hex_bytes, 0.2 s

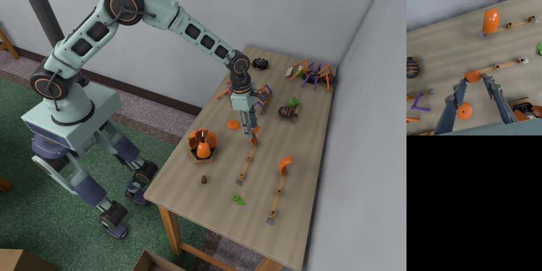R 195 679 615, 30 94 -15, -43 0 -90, 48. Base. Camera 1569, 1 76 65, 100 -1 0

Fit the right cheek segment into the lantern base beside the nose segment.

83280574D800800800B22800800800
